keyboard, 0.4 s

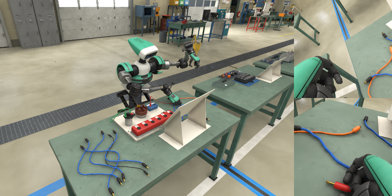R 338 921 1577, 36 88 30, 64 0 -77, 11, tips 17 29 106, 18 66 108, 6 43 74, -10 40 66, -22 39 60. L 470 593 1702, -1 100 0, -73 -1 68, 16, tips 18 -25 106, 17 -68 108, 6 -44 74, -10 -40 66, -21 -39 60. Base. Camera 917, 2 48 88, 100 -4 0

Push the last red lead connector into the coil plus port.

R> d1 r2 s1
